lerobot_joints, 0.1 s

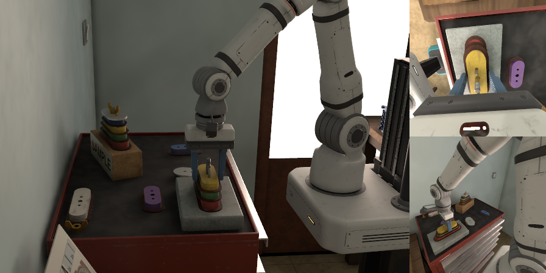R joints -17 10 123 0 47 -70, 450 116 1050, 1 1 -100, 100 -7 1, 51. Torso joints 540. Base. Camera 691 1250 1568, -19 -92 -34, -98 19 3
{"j1.pos": -16.5, "j2.pos": 10.1, "j3.pos": 122.7, "j4.pos": 0.2, "j5.pos": 46.7, "j6.pos": -69.7, "grip.pos": 47, "t1.pos": 540.3, "forward.pos": 0.0, "left.pos": 0.0, "turn_left.pos": 0.0}

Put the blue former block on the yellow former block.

{"j1.pos": -16.5, "j2.pos": 10.1, "j3.pos": 122.7, "j4.pos": 0.2, "j5.pos": 46.7, "j6.pos": -69.6, "grip.pos": 47, "t1.pos": 540.3, "forward.pos": 0.1, "left.pos": 0.0, "turn_left.pos": 0.0}
